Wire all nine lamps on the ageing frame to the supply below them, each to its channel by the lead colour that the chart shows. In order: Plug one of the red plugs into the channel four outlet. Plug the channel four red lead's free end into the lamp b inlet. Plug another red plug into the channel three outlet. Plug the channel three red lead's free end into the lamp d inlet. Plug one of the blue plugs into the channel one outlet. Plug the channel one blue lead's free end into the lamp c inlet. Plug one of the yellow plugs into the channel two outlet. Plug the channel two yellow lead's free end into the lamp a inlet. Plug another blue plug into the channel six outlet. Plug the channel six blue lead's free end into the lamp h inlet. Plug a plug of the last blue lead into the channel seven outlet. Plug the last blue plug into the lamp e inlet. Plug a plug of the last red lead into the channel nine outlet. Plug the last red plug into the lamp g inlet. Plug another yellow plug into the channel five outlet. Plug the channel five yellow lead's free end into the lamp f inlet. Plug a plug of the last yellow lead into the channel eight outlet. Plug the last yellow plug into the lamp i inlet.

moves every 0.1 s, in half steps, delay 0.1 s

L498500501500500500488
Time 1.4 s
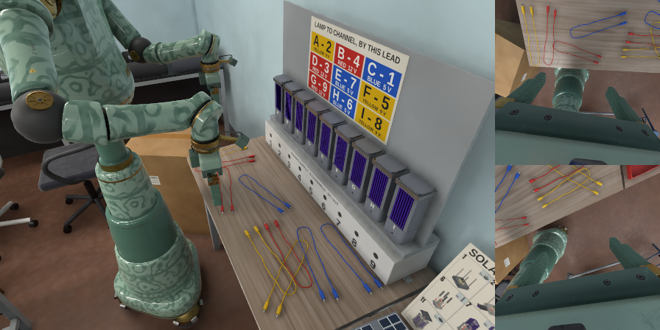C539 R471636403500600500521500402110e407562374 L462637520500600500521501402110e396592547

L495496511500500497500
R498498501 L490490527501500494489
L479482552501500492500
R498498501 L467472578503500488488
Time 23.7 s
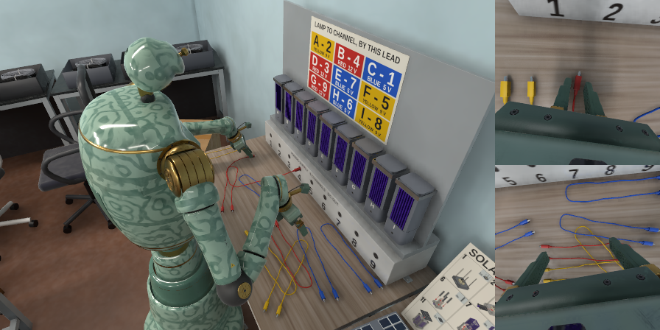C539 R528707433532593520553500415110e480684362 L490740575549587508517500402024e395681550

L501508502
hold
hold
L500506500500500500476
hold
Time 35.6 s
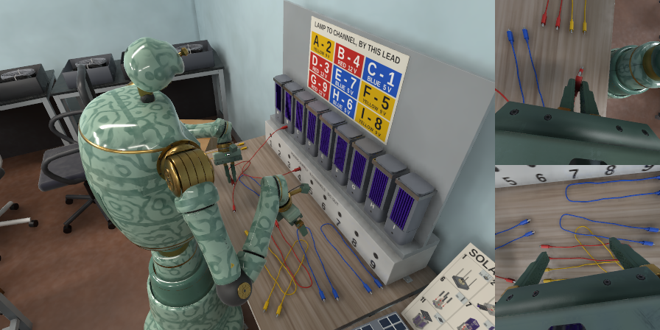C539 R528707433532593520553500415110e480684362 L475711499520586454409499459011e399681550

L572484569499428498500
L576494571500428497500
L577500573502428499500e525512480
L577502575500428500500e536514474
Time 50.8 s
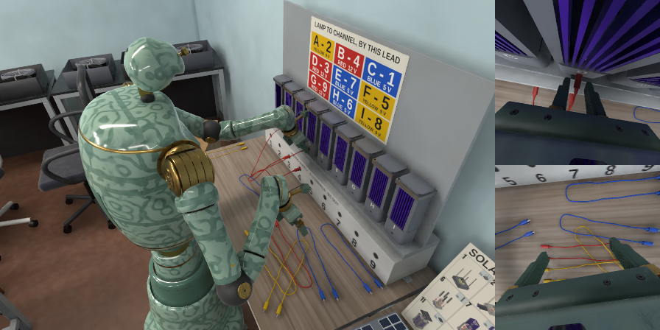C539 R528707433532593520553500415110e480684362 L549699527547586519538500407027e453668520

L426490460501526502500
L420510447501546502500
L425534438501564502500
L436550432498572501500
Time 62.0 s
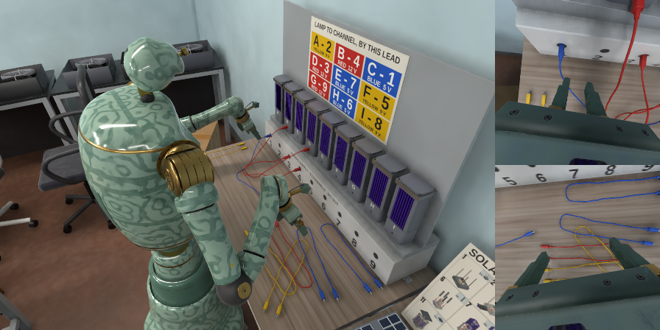C539 R528707433532593520553500415110e480684362 L499712572548587510520501402028e405681549

L504472376498542501500
L520482374500542500500
L535490374500542500500
L541496372497544500500e549510469
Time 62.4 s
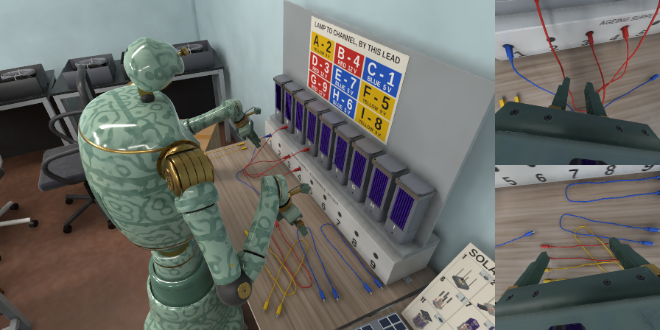C539 R528707433532593520553500415110e480684362 L503708545549587496489501401028e408683546

L539498373497544500500e550510464
L532500373500542500500
L527504374500540500500
L524516376499540498500
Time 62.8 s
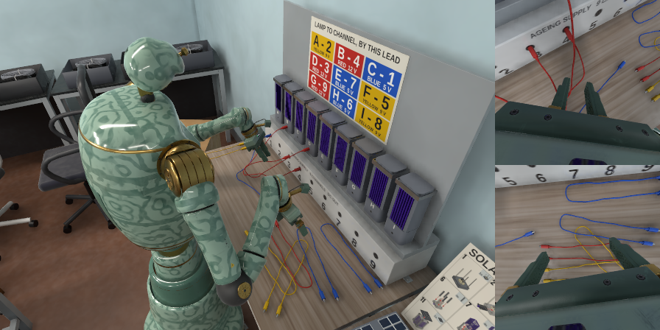C539 R528707433532593520553500415110e480684362 L510708518545587480459500409028e418684538

L520536384499542498500
L516554389499542498500e529512447
L514568396499540498500
L512574405499536498500
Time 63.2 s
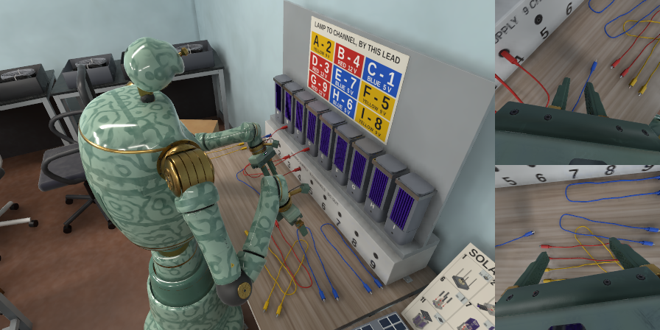C539 R528707433532593520553500415110e480684362 L514717497538587468436500423028e424686530

L511572423499526498500
L512564445500516500500
L509548469500508500500
L506530488
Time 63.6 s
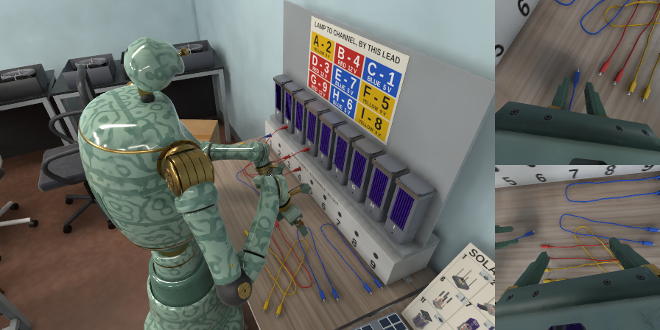C539 R528707433532593520553500415110e480684362 L518733481532587462423500436028e430686519

L500514497
L500504500
hold
hold
hold
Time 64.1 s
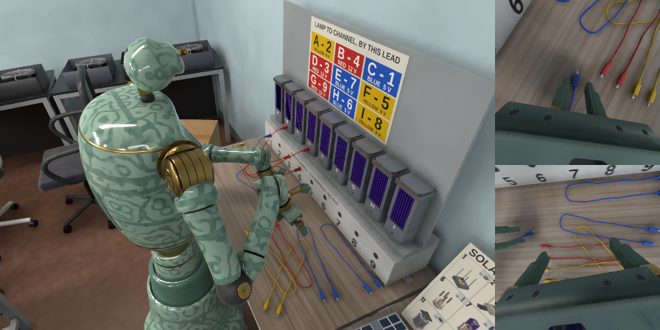C539 R528707433532593520553500415110e480684362 L518735481532587462423500436028e430687519

hold
L498500501
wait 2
L500502500500500500496
L503512498
L506524495500498500500
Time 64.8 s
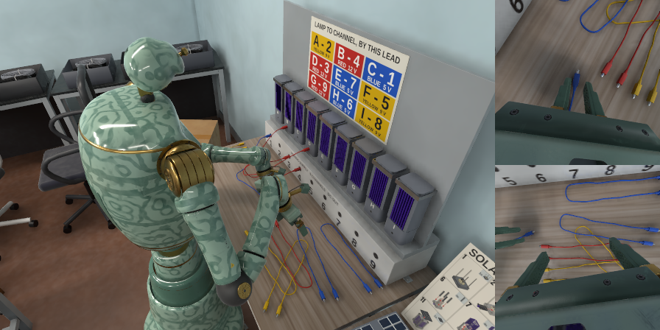C539 R528707433532593520553500415110e480684362 L518736481532587462423500436024e430687518

L505528494
L504526495
L502520499
L502512499
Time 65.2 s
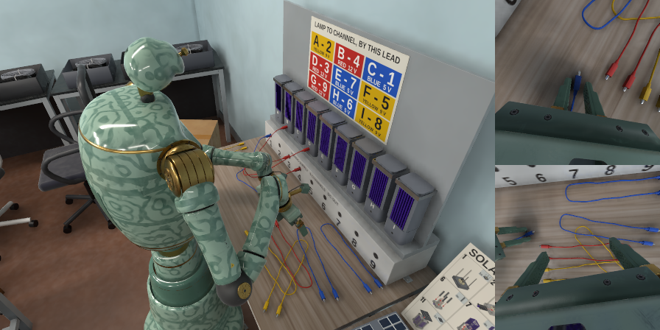C539 R528707433532593520553500415110e480684362 L519742480532587462424500435024e431686516

hold
L499502498500500500485
hold
hold
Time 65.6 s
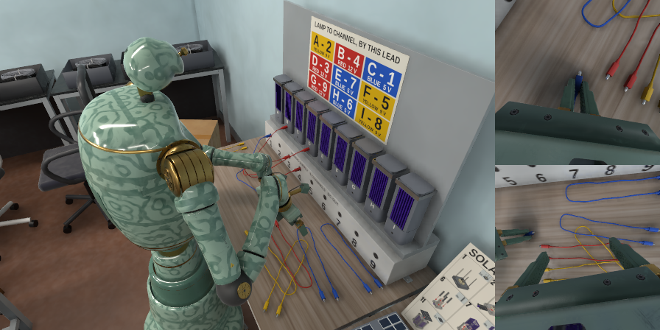C539 R527707433532593520553500415110e480684362 L519742480532587462424500435011e431686516

hold
L502502499499500498494
L502502499499500498494
L500502500500500500494
hold
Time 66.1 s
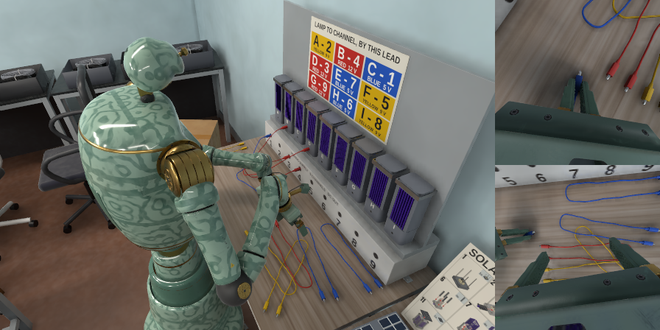C539 R528707433532593520553500415110e480684362 L519742480532586461424500436011e431687516

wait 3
L500486500
L500466503502498499500
L503434515500488500500
L504410529500478500500
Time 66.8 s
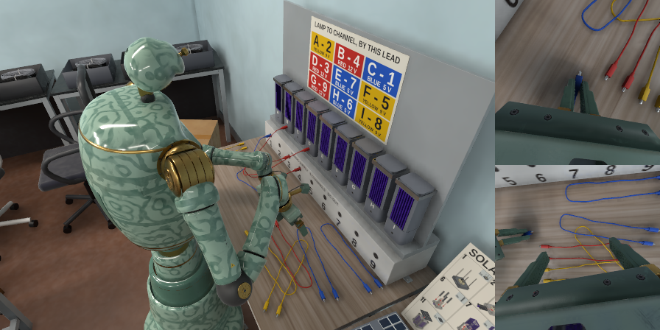C539 R528707433532593520553500415110e480684362 L519737480533587463425500434011e430687518

L506394550500464500500
L508390569498452501500e494498519
L499406584498444501500
L489430597501442502500
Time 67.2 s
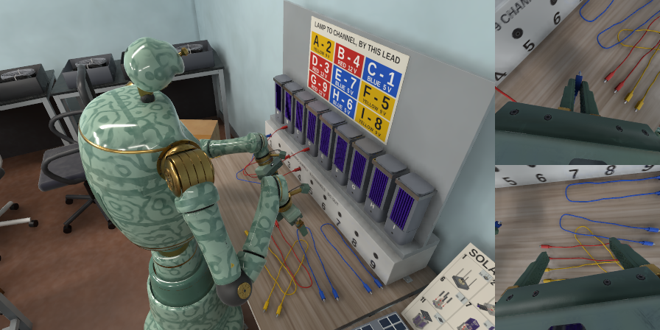C539 R528707433532593520553500415110e480684362 L520715492543586473447500415011e428686523

L475460612501442502500
L467482625500442500500
L481488627500440500500
L506486621501440502500
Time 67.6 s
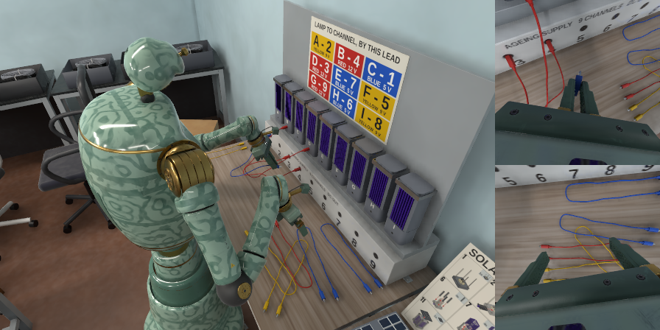C539 R528707433532593520553500415110e480684362 L515707517550586493487500401011e421688528

L540480614501442502500
L565474606500446500500
L574474589502456499500
L572480569502470499500
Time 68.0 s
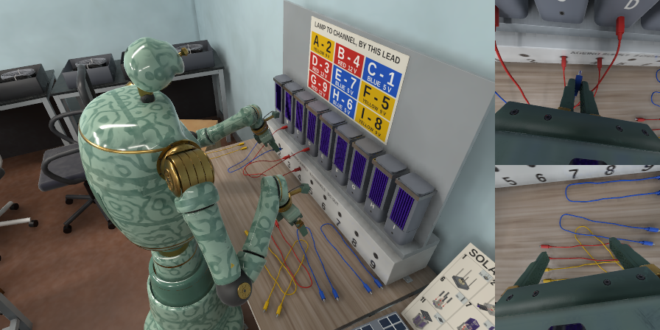C539 R528707433532593520553500415110e480684362 L524703540548587513528500404011e433681530

L556488543502484499500
L536494523
L516498508502498499500
L504498502
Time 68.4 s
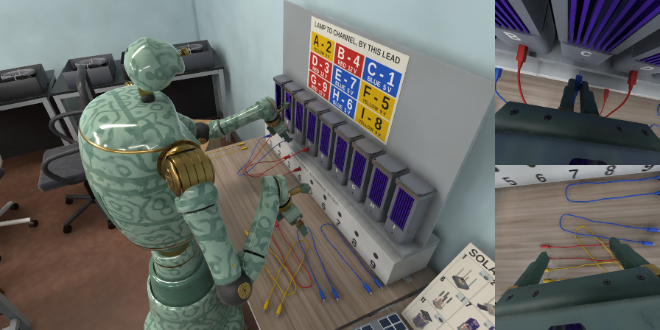C539 R528707433532593520553500415110e480684362 L535701549546587519538500407011e441675531

hold
hold
hold
hold
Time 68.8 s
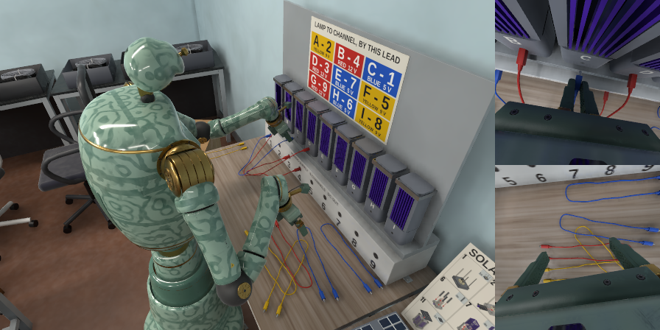C539 R528707433532593520553500415110e480684362 L535701549546586519538500407011e441675531

hold
L506498501498500501500
L511498505
L514498505
L512498503
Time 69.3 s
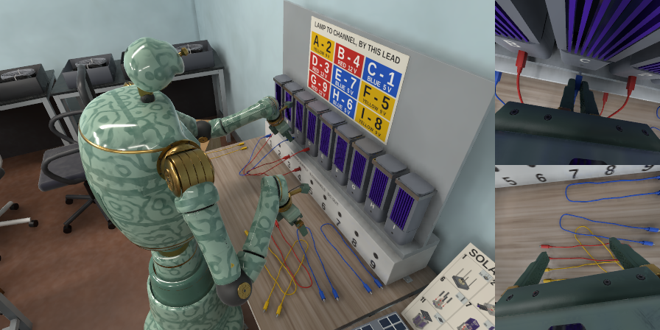C539 R528707433532593520553500415110e480684362 L536701549546587519538500407011e442673531

L511498505
L511498505
L512500503
L515498507
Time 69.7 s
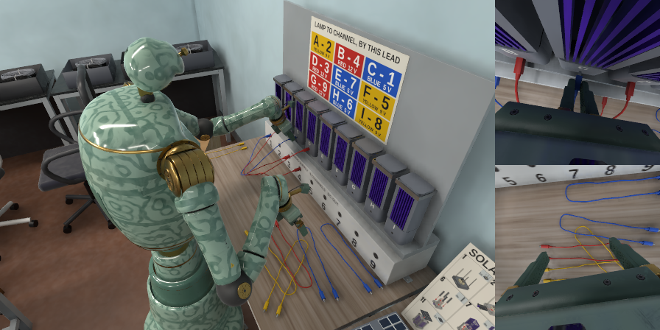C539 R528707433532593520553500415110e480684362 L539701550546587518538500407011e444671532

L517498507
L517498507502498499500
L515498507
hold
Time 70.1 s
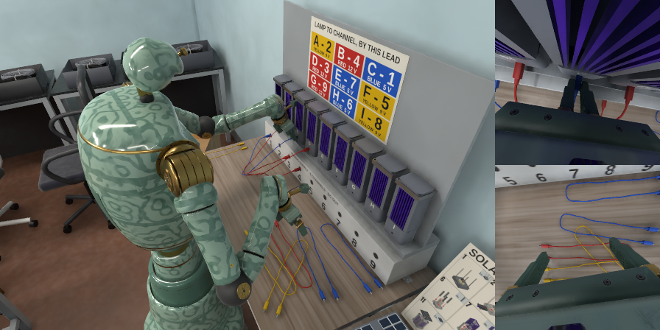C539 R527707433532593520553500415110e480684362 L541701551544588519538500408011e447669531

hold
hold
L504498502
L497498500
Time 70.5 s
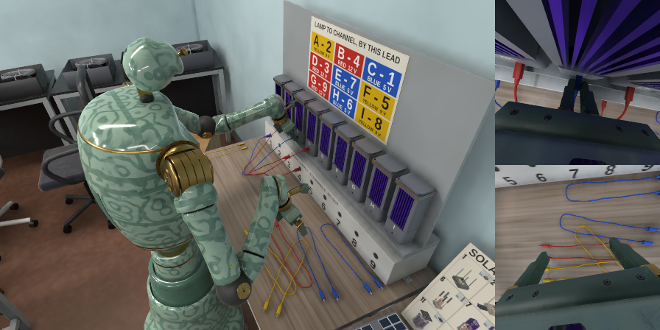C539 R527707433532593520553500415110e480684362 L541701551544588519538500408011e447669531

L494498499
hold
hold
L497498500
